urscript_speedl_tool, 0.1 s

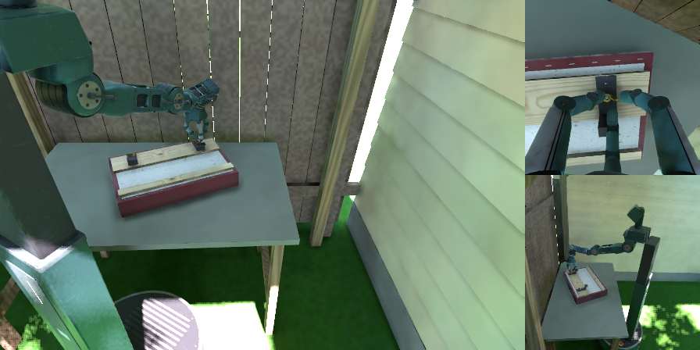R -256 690 1217, 3 100 6, 99 -2 -10, 27, tips 0 -22 153, 18 11 152, -19 11 153. Base. Camera 819, 3 59 81, 100 -5 0

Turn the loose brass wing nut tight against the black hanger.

speedl(in_tool([0.013, -0.016, -0.011, -0.14, 0.35, -1.89]), a=5)
rq_move(209)
set_thumb([0.000, 0.000, 0.000])
set_index([0.000, 0.000, 0.000])
set_middle([0.000, 0.000, 0.000])
set_base([0.000, 0.000, 0.00])
